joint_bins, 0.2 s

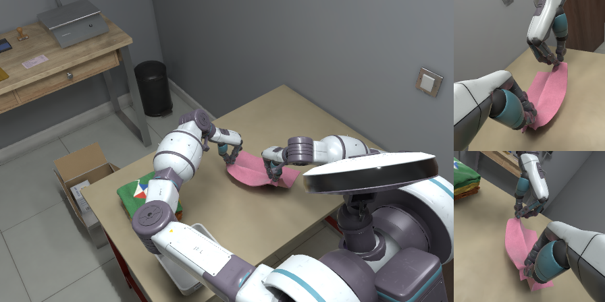R joints 59 50 -37 135 30 -100 62, 602 -217 130, 2 -1 -100, 98 -18 2, 0, tips 20 46 153, 25 65 155, 5 62 154. L joints 106 14 -82 69 109 -69 -60, 771 -156 131, 1 -2 -100, 30 95 -2, 0, tips 20 -50 154, 31 -58 153, 6 -64 155. Torso joints 438. Base. Camera -140 536 1307, 57 -42 -70, -63 -77 -5

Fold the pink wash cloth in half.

136 130 132 129 138 124 120 0 128 128 128 128 128 128 128 128 128 132 135 129 140 127 134 145 0 128 128 128 128 128 128 128 128 128 128 128 128 128
